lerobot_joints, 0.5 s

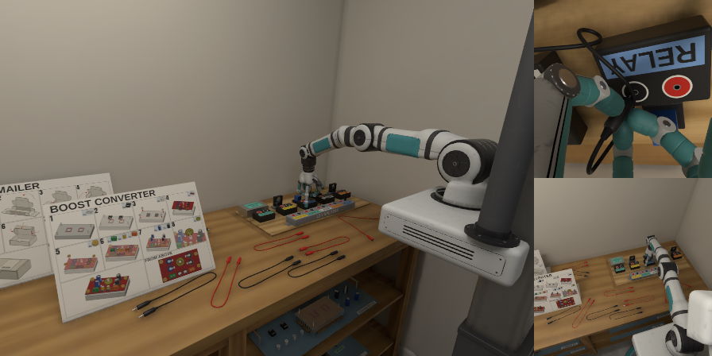R joints 12 82 32 -12 61 -27, 805 -203 58, 7 -20 -98, 94 34 -1, 9, tips 0 -12 132, 102 -33 137, 7 9 132, -8 11 133, -103 -33 137. Torso joints 814. Base. Camera -198 864 570, 76 -59 -28, -60 -80 4
{"j1.pos": 12.0, "j2.pos": 81.9, "j3.pos": 31.7, "j4.pos": -12.0, "j5.pos": 60.6, "j6.pos": -26.5, "grip.pos": 6, "thumb_x.pos": 0.0, "thumb_y.pos": -12.4, "thumb_z.pos": 132.4, "index_x.pos": 101.7, "index_y.pos": -33.1, "index_z.pos": 137.3, "middle_x.pos": 6.7, "middle_y.pos": 9.5, "middle_z.pos": 131.6, "ring_x.pos": -7.9, "ring_y.pos": 10.8, "ring_z.pos": 133.1, "little_x.pos": -103.3, "little_y.pos": -33.5, "little_z.pos": 137.2, "t1.pos": 813.9, "forward.pos": 0.0, "left.pos": 0.0, "turn_left.pos": 0.0}

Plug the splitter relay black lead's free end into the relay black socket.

{"j1.pos": 11.9, "j2.pos": 80.5, "j3.pos": 34.5, "j4.pos": -10.4, "j5.pos": 58.8, "j6.pos": -26.8, "grip.pos": 3, "thumb_x.pos": 0.0, "thumb_y.pos": -10.4, "thumb_z.pos": 131.0, "index_x.pos": 101.8, "index_y.pos": -33.2, "index_z.pos": 137.3, "middle_x.pos": 6.4, "middle_y.pos": 8.9, "middle_z.pos": 131.3, "ring_x.pos": -7.3, "ring_y.pos": 9.5, "ring_z.pos": 131.9, "little_x.pos": -103.0, "little_y.pos": -33.4, "little_z.pos": 137.4, "t1.pos": 813.9, "forward.pos": 0.0, "left.pos": 0.1, "turn_left.pos": 0.0}
